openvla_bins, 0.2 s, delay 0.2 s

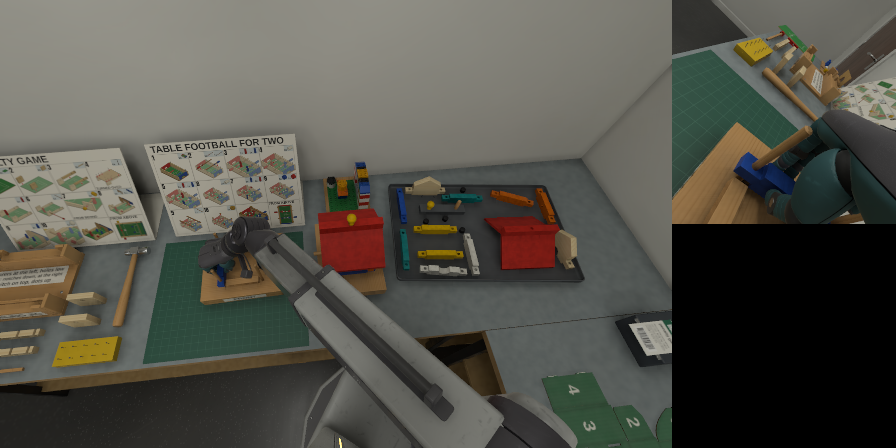R -326 130 877, -10 47 87, -99 4 -14, 13, tips 14 32 122, 23 60 122, 6 61 122, -8 29 64, -17 31 56. Base. Head 29 59. Camera 895, 0 -52 -86

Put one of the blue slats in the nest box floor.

129 128 129 128 128 128 0 128 128 128 128 128 128 128 128 128 128 128 128 128 128 128 128 128 128 128 128
